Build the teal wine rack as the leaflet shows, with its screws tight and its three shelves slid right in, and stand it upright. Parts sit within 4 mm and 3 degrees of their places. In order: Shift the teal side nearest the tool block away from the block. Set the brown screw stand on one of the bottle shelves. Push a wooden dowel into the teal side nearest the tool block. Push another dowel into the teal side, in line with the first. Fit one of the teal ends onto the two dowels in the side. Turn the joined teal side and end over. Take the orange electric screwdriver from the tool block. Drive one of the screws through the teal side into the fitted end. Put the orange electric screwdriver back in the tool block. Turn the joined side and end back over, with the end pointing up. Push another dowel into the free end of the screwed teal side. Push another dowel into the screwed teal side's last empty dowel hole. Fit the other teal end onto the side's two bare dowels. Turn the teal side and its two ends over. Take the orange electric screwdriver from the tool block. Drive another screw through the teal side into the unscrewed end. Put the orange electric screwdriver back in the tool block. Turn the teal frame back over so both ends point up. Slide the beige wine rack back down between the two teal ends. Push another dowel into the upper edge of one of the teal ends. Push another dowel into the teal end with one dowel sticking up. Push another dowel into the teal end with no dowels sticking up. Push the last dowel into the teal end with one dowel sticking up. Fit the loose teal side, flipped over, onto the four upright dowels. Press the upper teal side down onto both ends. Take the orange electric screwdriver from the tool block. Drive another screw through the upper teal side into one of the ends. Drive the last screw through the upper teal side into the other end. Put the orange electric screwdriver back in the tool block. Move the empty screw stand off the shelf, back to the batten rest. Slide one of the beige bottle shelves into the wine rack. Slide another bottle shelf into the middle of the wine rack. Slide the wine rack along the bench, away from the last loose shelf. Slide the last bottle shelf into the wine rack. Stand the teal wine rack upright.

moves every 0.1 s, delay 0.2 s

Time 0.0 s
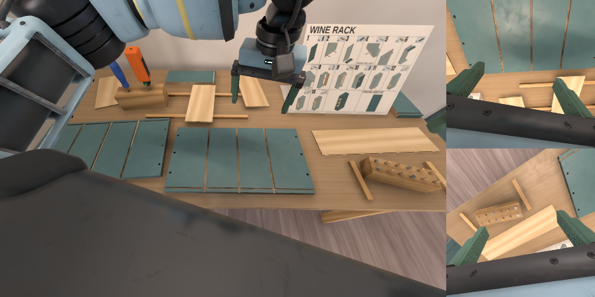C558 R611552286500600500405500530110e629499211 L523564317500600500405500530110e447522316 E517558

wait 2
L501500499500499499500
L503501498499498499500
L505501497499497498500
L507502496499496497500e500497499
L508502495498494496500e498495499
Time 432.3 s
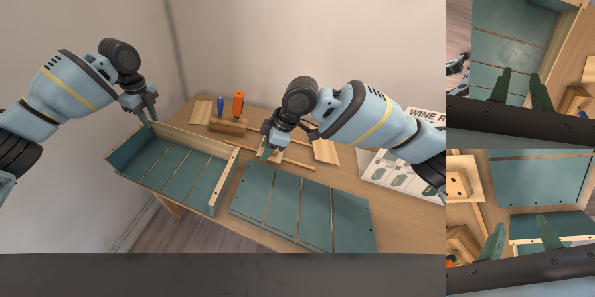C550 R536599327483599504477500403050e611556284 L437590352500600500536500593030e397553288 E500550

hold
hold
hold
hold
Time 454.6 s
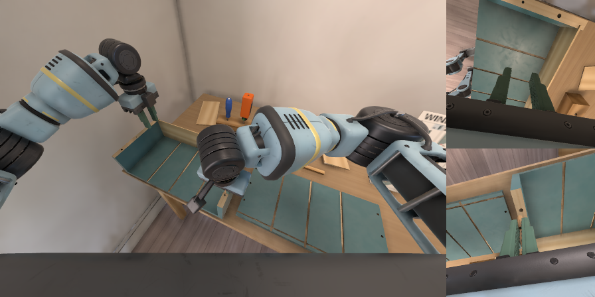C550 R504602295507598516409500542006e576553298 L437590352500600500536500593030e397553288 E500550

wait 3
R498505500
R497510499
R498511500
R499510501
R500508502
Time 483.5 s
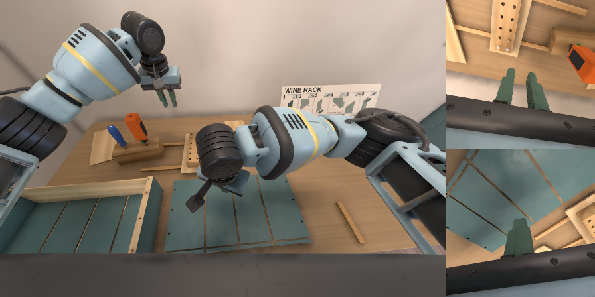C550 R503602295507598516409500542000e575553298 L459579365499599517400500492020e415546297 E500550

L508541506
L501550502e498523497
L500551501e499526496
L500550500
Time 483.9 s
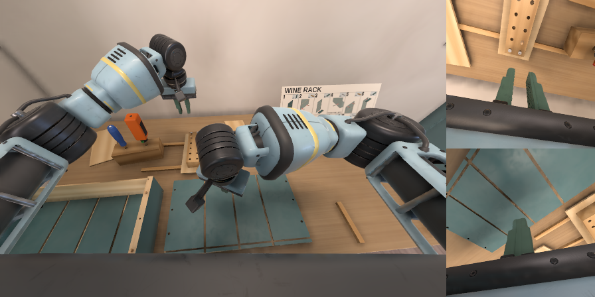C550 R503602295507598516409500542000e575553298 L465595368499599517400500492020e421553297 E500550

L500548500
L499536500
L500522500
L500510500
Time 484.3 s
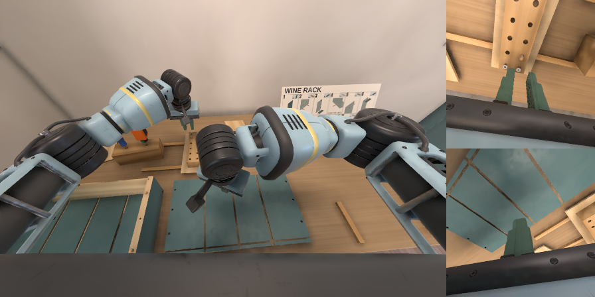C550 R504602295507598516409500542000e575554298 L465615368499599517400500492020e421563296 E500550

hold
hold
hold
L500502500
L500506500
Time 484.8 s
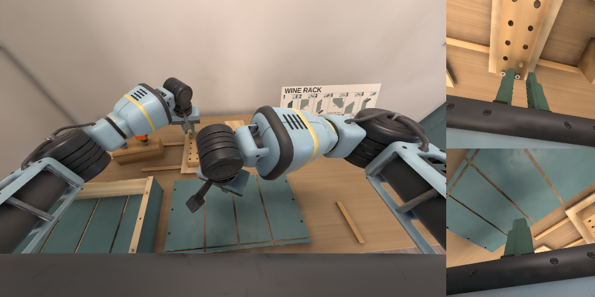C550 R504602295507598516409500542000e575554298 L465617368499598517400500492020e422564295 E500550

L500511500
L500515500500499501500
L500515500
L500513500
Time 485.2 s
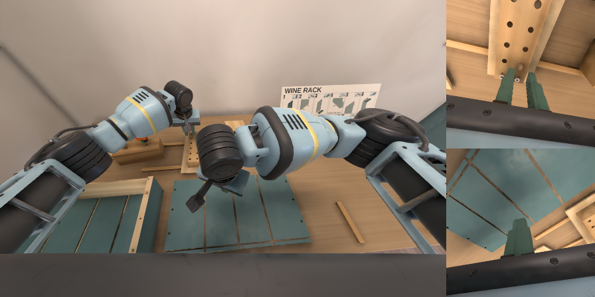C550 R504602295507598516409500542000e575554298 L465621368498599517400500491020e423566295 E500550

L500509500
L500506500
L500502500
hold
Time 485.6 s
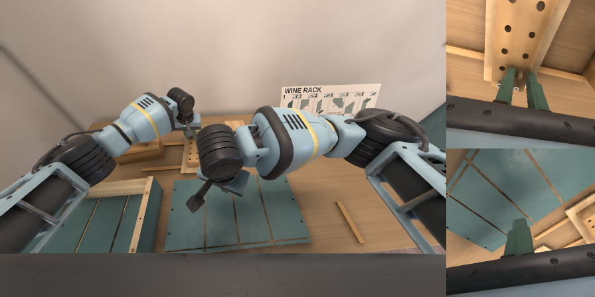C550 R504602295507598516409500542000e575554298 L465626368498598517400499491020e423568295 E500550

hold
L500500500500500499480
hold
L500500500500500500500
hold
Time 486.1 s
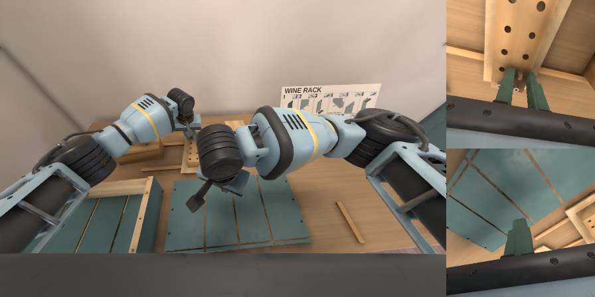C550 R503602295507598516409500542000e575554298 L465626368499598517400500491011e423568294 E500550

hold
hold
L500496500
L500490500
L500478500
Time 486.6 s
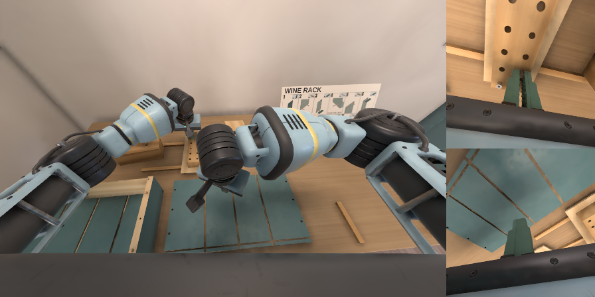C550 R504602295507598516409500542000e575554298 L465626368498598517400500491006e423568295 E500550

L500468500
L500458500e495478505
L499454499
L494457493
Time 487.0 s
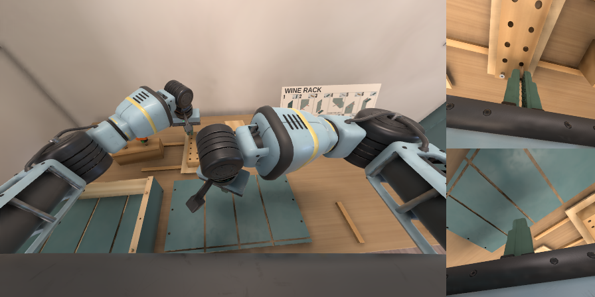C550 R504602295507598516409500542000e575554298 L465615368498598518400500491006e421562296 E500550

L486467486
L475480477
L466492469
L461500465
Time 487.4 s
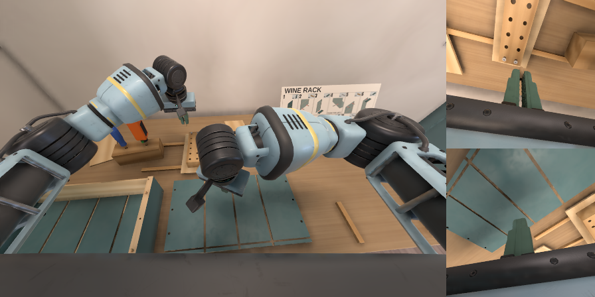C550 R503602295507598516409500542000e575554298 L461598364498598518400500491006e412557294 E500550

L461501464e452504474
L461501463e454501471
L461501462
L460501463
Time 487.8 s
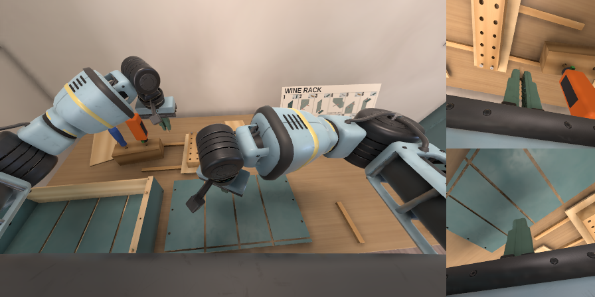C550 R504602295507598516409500542000e576553298 L445597350498598518400500491006e391560283 E500550

L460502463
L460501463
L461501463
L461501463
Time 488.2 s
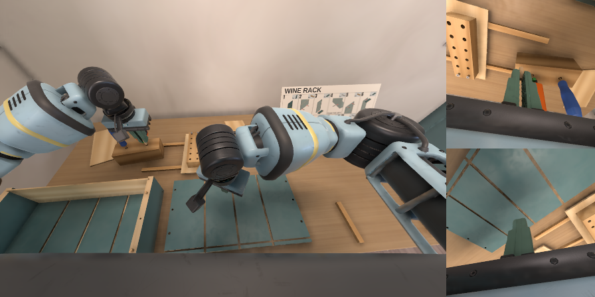C550 R504602295507598516409500542000e576554298 L428597334498598518400500491006e374559267 E500550

L460501463
L460500463
L461500464
L461500464
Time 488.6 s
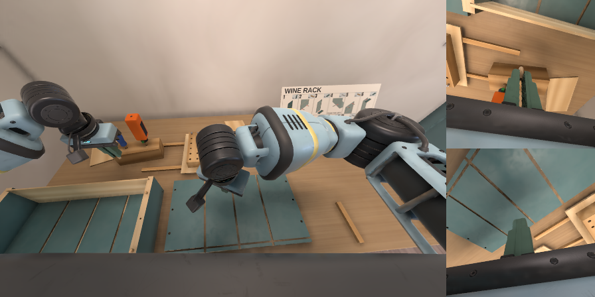C550 R504602295507598516409500542000e575554298 L410598318498598518400500491006e361554247 E500550

L461500463
L461500463
L461500463
L461500464e501470446
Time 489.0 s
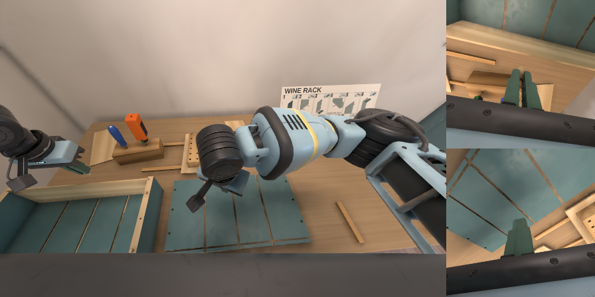C550 R504602295507598516409500542000e576554298 L394598302498598518400500491006e355542223 E500550

L460500464e506474449
L460500464
L460500463
L461500463500501500500
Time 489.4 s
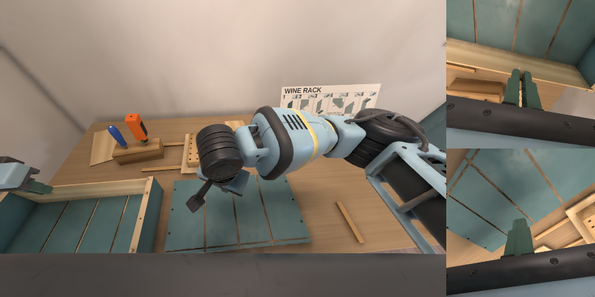C550 R504602295507598516409500542000e575554298 L377597287498598517400500491006e357529201 E500550

L461500463
L461500463e515490467
L460500463e514494470
L461500463e514495473
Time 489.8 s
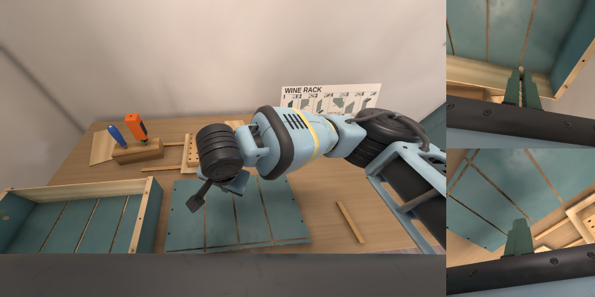C550 R503602295507598516409500542000e575553298 L360597271499598518400500492006e364522185 E500550

L462501463e512498479
L465504467
L469507472
L480509481
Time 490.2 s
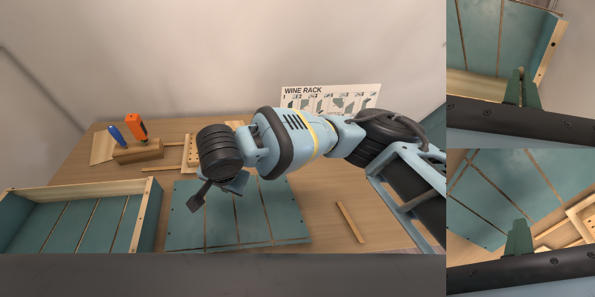C550 R504602295507598516409500542000e575554298 L343598255499598518400500492006e369521175 E500550

L490509491
L497506497
hold
L500500500
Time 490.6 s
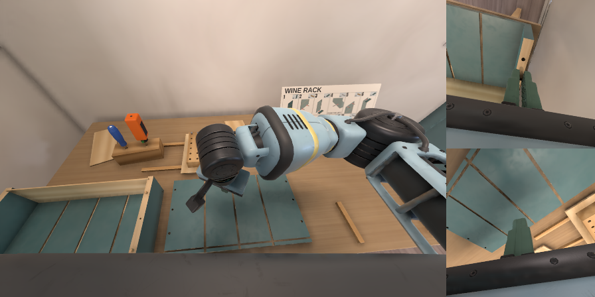C550 R504602295507598516409500542000e575554298 L336601248499598518400500492006e369522174 E500550

hold
L500501500
L500505499
L500510497
L499511498
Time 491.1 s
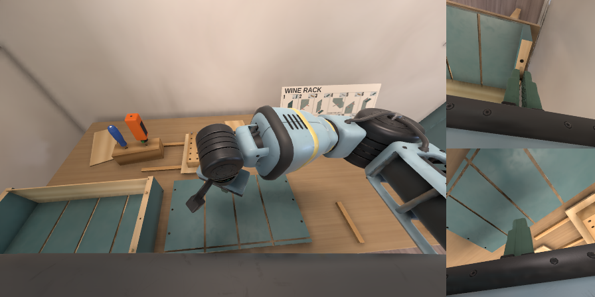C550 R504602295507598516409500542000e575554298 L335602248499598517400500492006e369522174 E500550

L499510500
L499508502
L499507503
L500508501
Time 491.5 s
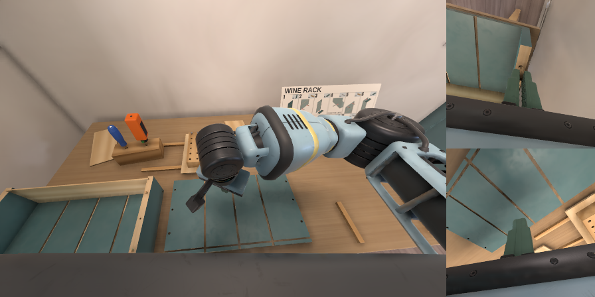C550 R503602295507598516409500542000e575554298 L335607248499598518400500492006e368523175 E500550

L500510500
L499512500
L499512500
L499511500
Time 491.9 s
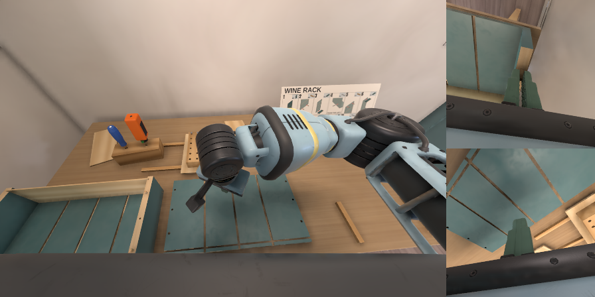C550 R503602295507598516409500542000e575554298 L335609248498598518400500492006e367524176 E500550

hold
L499508500
hold
L499507500
